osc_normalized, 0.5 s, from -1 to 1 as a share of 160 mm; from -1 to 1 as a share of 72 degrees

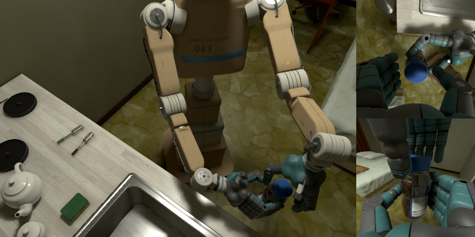R 690 94 104, 31 93 -20, 95 -31 3, 68, tips 0 -49 180, 43 45 183, 14 45 183, -14 45 183, -43 45 183. L 697 117 191, 0 -13 -99, -64 -76 10, 91, tips 0 60 180, 43 -57 183, 14 -57 183, -14 -57 183, -43 -57 183. Camera 964 -289 1027, -60 9 -80, 16 99 -1

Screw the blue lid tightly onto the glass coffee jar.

[-0.001, -0.001, -0.003, 0.000, 0.000, 0.000, 0.32, 0.000, 0.000, 0.000, 0.000, 0.000, 0.000, 0.000, 0.000, 0.000, 0.000, 0.000, 0.000, 0.000, 0.000, 0.000, 0.001, 0.011, 0.049, 0.000, 0.000, 0.000, -0.18, 0.000, 0.000, 0.000, 0.000, 0.000, 0.000, 0.000, 0.000, 0.000, 0.000, 0.000, 0.000, 0.000, 0.000, 0.000]
